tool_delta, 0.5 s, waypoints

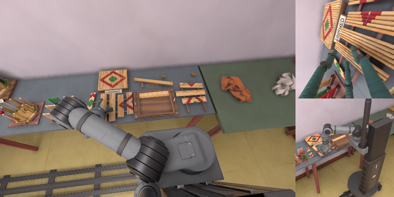R -311 832 414, -11 63 77, 90 38 -19, 55. Base. Head -6 61. Camera 871, 0 87 49, 100 0 0

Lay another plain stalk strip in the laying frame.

R498501502500500500500
